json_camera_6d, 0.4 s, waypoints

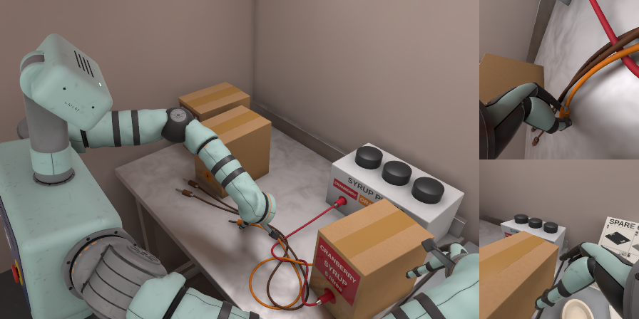R 358 199 770, -37 38 85, 78 -37 51, 54, tips 13 -5 105, 13 85 105, 6 37 62. L 11 178 1124, -41 65 65, -31 57 -76, 6, tips 13 -26 105, 13 -53 106, 5 -37 62. Base. Camera 828, 0 -80 -60
{"right": {"position": [0.358, 0.199, 0.770], "rotation": [-0.507, -0.848, 0.154, 0.776, -0.371, 0.510], "gripper": 0.054, "thumb": [0.013, -0.005, 0.105], "index": [0.013, 0.085, 0.105], "middle": [0.006, 0.037, 0.062]}, "left": {"position": [0.011, 0.178, 1.124], "rotation": [0.859, 0.510, 0.028, -0.311, 0.566, -0.763], "gripper": 0.006, "thumb": [0.013, -0.026, 0.105], "index": [0.013, -0.053, 0.106], "middle": [0.005, -0.037, 0.062]}, "base": [0.000, 0.000, 0.000]}

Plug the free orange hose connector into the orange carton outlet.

{"right": {"position": [0.358, 0.199, 0.770], "rotation": [-0.507, -0.848, 0.154, 0.776, -0.371, 0.509], "gripper": 0.053, "thumb": [0.013, -0.005, 0.105], "index": [0.013, 0.085, 0.105], "middle": [0.006, 0.037, 0.062]}, "left": {"position": [0.011, 0.178, 1.124], "rotation": [0.859, 0.510, 0.028, -0.311, 0.566, -0.763], "gripper": 0.000, "thumb": [0.014, -0.039, 0.101], "index": [0.015, -0.040, 0.101], "middle": [0.005, -0.037, 0.057]}, "base": [0.000, 0.000, 0.000]}
